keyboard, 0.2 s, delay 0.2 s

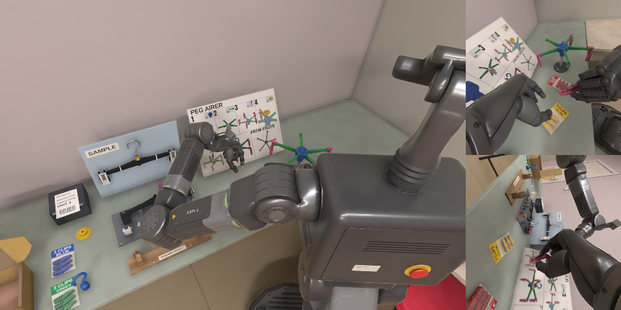R 120 752 683, -38 67 64, -92 -22 -31, 6, tips 15 32 124, 16 61 125, 6 45 62, -10 43 56, -22 42 50. L 32 726 718, 35 90 -27, -48 -8 -87, 16, tips 15 -25 124, 15 -69 125, 6 -44 74, -10 -40 66, -21 -39 60. Base. Camera 1709, 1 68 73, 100 -1 0

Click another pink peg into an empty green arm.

R> d13 w9 k6 e6 x6 L> a34 r6 w7 q7 j1
